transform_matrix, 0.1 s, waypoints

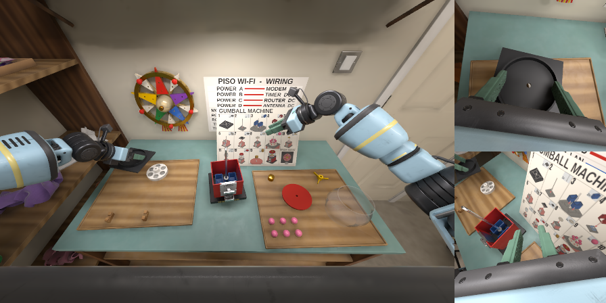R 612 -172 273, 35 63 -70, 87 -49 0, 29. L 584 416 152, 60 -11 -80, -21 -98 -2, 85. Base. Head 0 44. Camera 122 0 626, 72 0 -70, 0 -100 0
right matrix: 0.344 0.872 0.348 0.612 0.606 -0.489 0.627 -0.172 0.717 -0.004 -0.697 0.273; gripper: 0.029
left matrix: 0.775 -0.210 0.595 0.584 -0.179 -0.977 -0.113 0.416 0.606 -0.019 -0.795 0.152; gripper: 0.085
base: 0.000 0.000 0.000
head: 0.000 0.770

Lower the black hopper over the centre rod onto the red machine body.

right matrix: 0.356 0.865 0.353 0.611 0.601 -0.501 0.622 -0.172 0.715 -0.009 -0.699 0.274
left matrix: 0.758 -0.365 0.540 0.577 -0.307 -0.931 -0.198 0.362 0.575 -0.016 -0.818 0.208; gripper: 0.089
base: -0.001 0.000 0.000
head: -0.008 0.768
